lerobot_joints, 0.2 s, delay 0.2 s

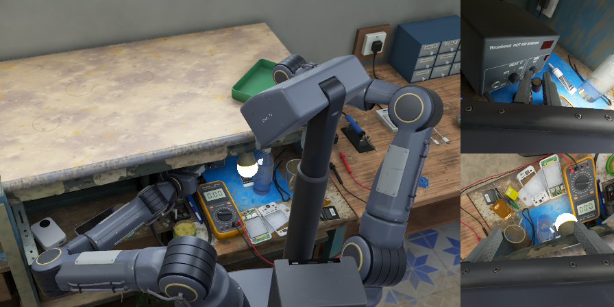R joints -9 30 31 87 -31 81 46, 442 -54 265, 0 0 -100, 0 100 0, 110. L joints 74 91 73 114 33 -14 53, 555 160 75, 79 -58 -23, -51 -81 29, 15. Torso joints 401. Camera -666 215 1230, 74 -9 -67, -9 -100 4
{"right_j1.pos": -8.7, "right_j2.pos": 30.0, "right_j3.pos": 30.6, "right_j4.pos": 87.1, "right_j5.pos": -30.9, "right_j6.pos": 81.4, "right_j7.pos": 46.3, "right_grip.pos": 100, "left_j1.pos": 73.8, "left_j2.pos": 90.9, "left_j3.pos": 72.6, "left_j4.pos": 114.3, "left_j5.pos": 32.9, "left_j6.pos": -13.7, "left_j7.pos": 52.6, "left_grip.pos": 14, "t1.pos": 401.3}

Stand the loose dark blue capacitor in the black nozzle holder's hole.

{"right_j1.pos": -8.7, "right_j2.pos": 30.0, "right_j3.pos": 30.6, "right_j4.pos": 87.1, "right_j5.pos": -30.9, "right_j6.pos": 81.4, "right_j7.pos": 46.3, "right_grip.pos": 100, "left_j1.pos": 69.4, "left_j2.pos": 96.0, "left_j3.pos": 75.5, "left_j4.pos": 118.1, "left_j5.pos": 22.1, "left_j6.pos": -36.8, "left_j7.pos": 52.4, "left_grip.pos": 8, "t1.pos": 401.4}
